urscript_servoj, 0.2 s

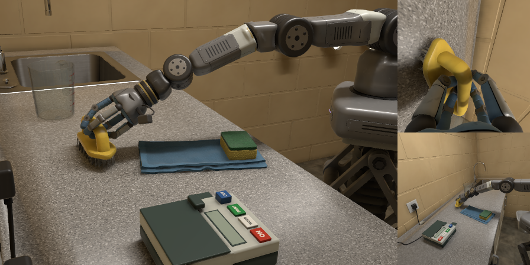R joints -34 84 30 37 9 -2, 626 419 70, 65 55 -52, 71 -22 66, 13, tips 0 -8 124, 15 0 127, 0 18 128, -9 0 124. Torso joints 314. Camera 145 1172 428, 28 -88 -38, -95 -32 4
servoj([-0.5888, 1.4691, 0.5194, 0.6528, 0.1546, -0.0308])
rq_move(230)
set_thumb([0.000, -0.008, 0.124])
set_index([0.015, 0.000, 0.127])
set_middle([0.000, 0.018, 0.128])
set_ring([-0.009, 0.000, 0.124])
set_torso([0.314])

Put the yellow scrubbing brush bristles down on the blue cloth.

servoj([-0.5843, 1.3897, 0.6152, 0.7578, 0.1617, -0.1572])
rq_move(235)
set_thumb([0.000, -0.005, 0.123])
set_index([0.012, 0.000, 0.126])
set_ring([-0.004, 0.000, 0.122])
